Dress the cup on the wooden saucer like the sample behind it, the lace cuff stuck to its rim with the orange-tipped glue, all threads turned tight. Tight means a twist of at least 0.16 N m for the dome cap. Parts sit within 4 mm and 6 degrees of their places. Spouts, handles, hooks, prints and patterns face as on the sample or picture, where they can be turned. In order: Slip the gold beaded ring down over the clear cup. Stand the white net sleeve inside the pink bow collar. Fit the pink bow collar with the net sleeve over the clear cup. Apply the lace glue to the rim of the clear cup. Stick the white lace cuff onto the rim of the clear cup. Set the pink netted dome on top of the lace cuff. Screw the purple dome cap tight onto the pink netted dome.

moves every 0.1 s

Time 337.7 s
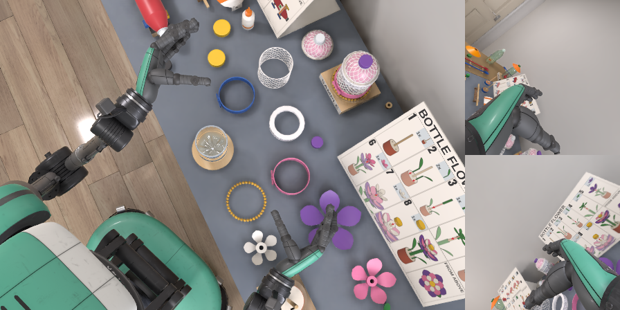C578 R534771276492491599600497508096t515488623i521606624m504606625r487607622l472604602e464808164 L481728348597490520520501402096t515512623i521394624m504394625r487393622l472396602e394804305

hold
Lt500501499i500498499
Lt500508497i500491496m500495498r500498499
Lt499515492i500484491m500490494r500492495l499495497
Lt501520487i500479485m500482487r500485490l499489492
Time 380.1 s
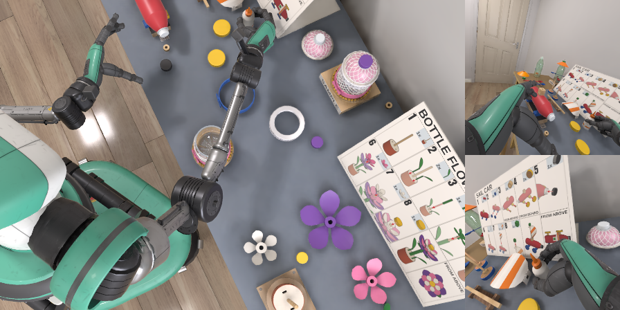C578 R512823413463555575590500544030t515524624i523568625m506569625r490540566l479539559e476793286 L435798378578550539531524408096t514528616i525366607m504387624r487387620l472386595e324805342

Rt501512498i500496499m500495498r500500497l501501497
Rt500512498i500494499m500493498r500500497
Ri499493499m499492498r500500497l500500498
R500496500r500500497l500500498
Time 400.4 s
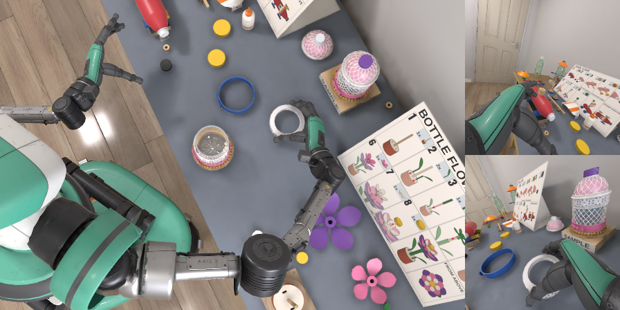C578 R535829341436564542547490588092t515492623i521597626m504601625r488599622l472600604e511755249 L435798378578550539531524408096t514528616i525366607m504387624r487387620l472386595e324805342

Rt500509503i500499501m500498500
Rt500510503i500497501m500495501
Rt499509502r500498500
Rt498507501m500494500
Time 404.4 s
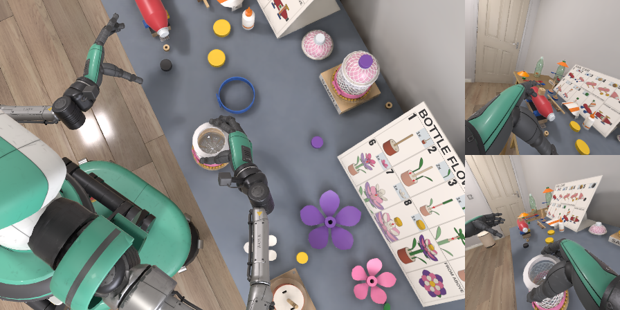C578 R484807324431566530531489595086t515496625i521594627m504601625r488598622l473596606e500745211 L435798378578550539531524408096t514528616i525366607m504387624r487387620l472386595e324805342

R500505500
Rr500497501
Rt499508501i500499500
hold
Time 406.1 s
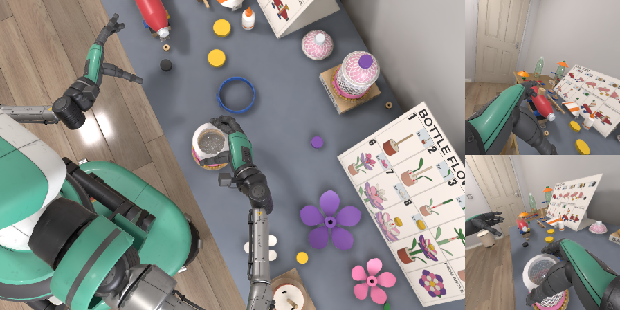C578 R485808324431566530531489594094t515492624i521598627m504604625r487603622l473599605e501745212 L435798378578550539531524408096t514528616i525366607m504387624r487387620l472386595e324805342

Rt500499500i500505499l499505497
Rt500499500l499504498
Ri500503499r500501500
Rt500499500
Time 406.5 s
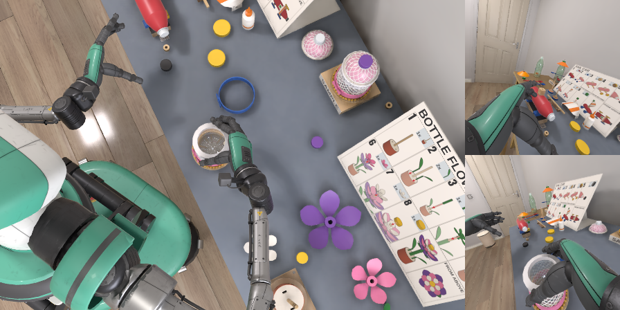C578 R484808324431566530531489594096t515491624i521601626m504604625r487604622l472602604e501745212 L435798378578550539531524408096t514528616i525366607m504387624r487387620l472386595e324805342

hold
hold
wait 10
Rt500506501i500497500m500495500r500496500l500496502
Ri500493500m500490500r500490500
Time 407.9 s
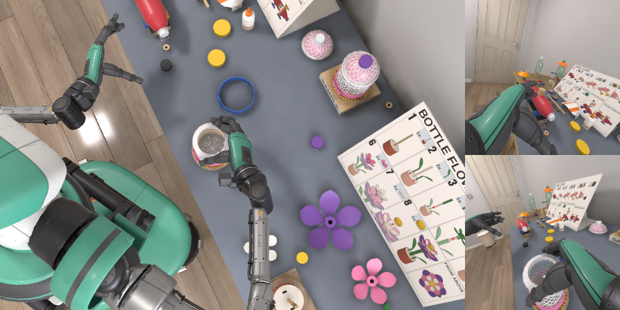C578 R484808324431566530531489594093t515492624i521598627m504601625r487602622l472600604e501745212 L435798378578550539531524408096t514528616i525366607m504387624r487387620l472386595e324805342

Rm500495500r500496500
Rt500503501i500506498m500501500r500498500l500498501
Rt500508503i500506500m501500500r500501499
Rt499512503i500501501m501497500r500499500
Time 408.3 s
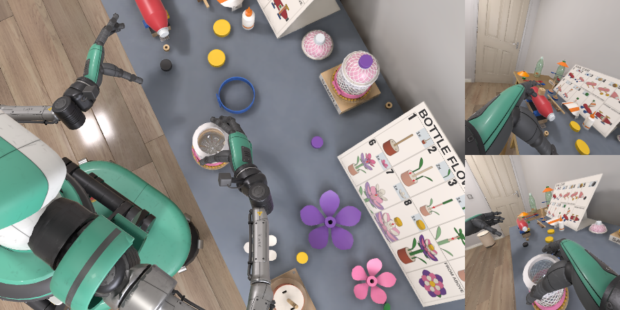C578 R485808324431566530531489595092t515495625i521601626m504602625r487599621l472598606e501745212 L435798378578550539531524408096t514528616i525366607m504387624r487387620l472386595e324805342

Rt499510502
Ri500496501m500494501r501496501
Rt499506501m500493501r501496501
R500498500i500499500
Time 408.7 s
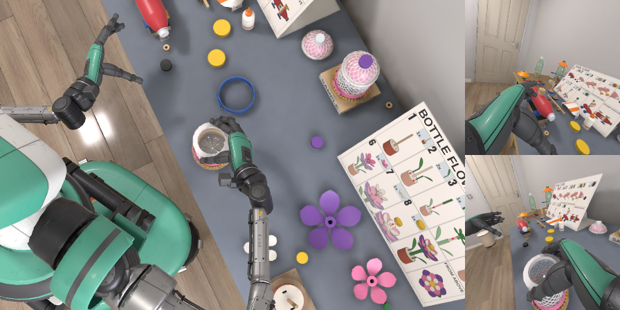C578 R485808324431566530531489594087t515497625i521597627m504602625r488599622l472598606e501745212 L435798378578550539531524408096t514528616i525366607m504387624r487387620l472386595e324805342

Rt499506501
R500497500r500498500
R499497499
R500497500i500499500
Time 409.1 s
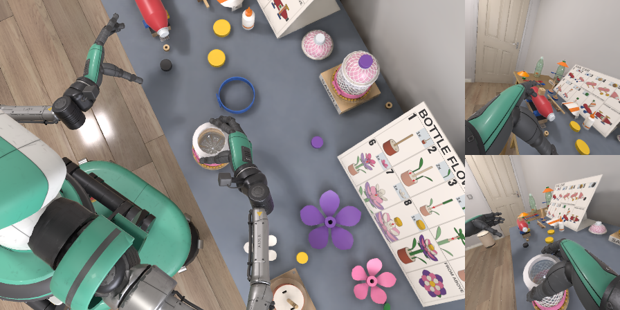C578 R484807324431566530531489594087t515497625i521597627m504601625r487599622l472598606e501745211 L435798378578550539531524408096t514528616i525366607m504387624r487387620l472386595e324805342

R500498500m501494500l500499500
Rr500497500
Rt498507501
hold
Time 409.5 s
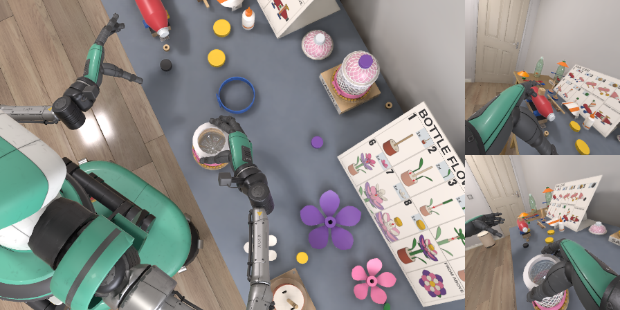C578 R485807324431566530531489594087t515497625i521596627m504601625r487598622l472597606e500745211 L435798378578550539531524408096t514528616i525366607m504387624r487387620l472386595e324805342

Rr500497501
Rt499507501
R500501500
R500502500
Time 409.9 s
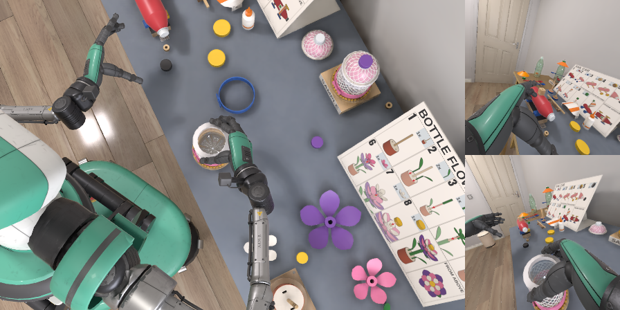C578 R485807324431566530531489594086t514497625i521596627m504601625r487598622l472597606e501745211 L435798378578550539531524408096t514528616i525366607m504387624r487387620l472386595e324805342

R500503500
R500503500
R500503500
hold
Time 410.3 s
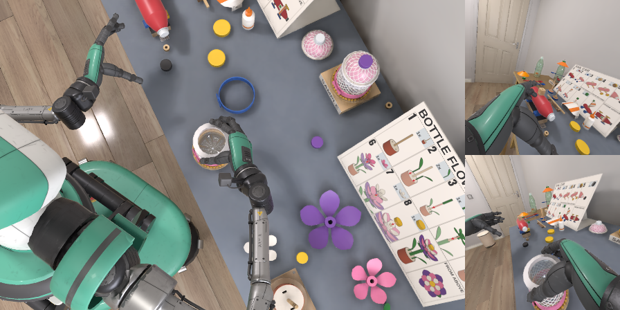C578 R485808324431566530531489595086t514497625i521596627m504601625r487598622l472597606e501745212 L435798378578550539531524408096t514528616i525366607m504387624r487387620l472386595e324805342

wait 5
Rt500507501m500494501r500498500l500500501
hold
hold
hold
Rt500503500m500497500r500499500
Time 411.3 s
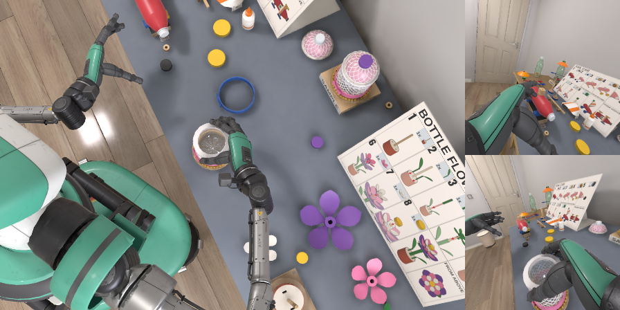C578 R485808324431566530531489594086t515497625i521596627m504601625r487598622l472596606e501745212 L435798378578550539531524408096t514528616i525366607m504387624r487387620l472386595e324805342

Rt500499500m500500499r500500501
Ri500501500m500501500r500501500l500501499
Rt500499500i500502500m500502500r500502500l500502499
R499500500t500499500i500503500m500502501r500503500l500503499
Rt500498499i500503499m500503500r500503500l500503499
